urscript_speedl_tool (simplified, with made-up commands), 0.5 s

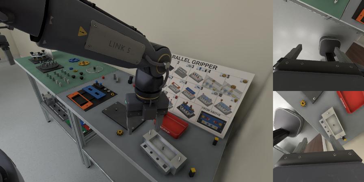R 34 328 305, -1 100 0, 99 1 17, 76. L -650 263 671, 0 100 0, 91 0 -41, 110. Base. Camera 494, 2 53 85, 100 -4 0

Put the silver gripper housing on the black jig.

right: speedl(in_tool([0.016, 0.156, 0.130, -0.01, 0.00, -0.93]), a=5)
right: rq_move(79)
left: speedl(in_tool([0.000, 0.000, 0.001, 0.00, 0.00, 0.00]), a=5)
left: rq_move(0)
set_base([0.000, 0.000, 0.000])
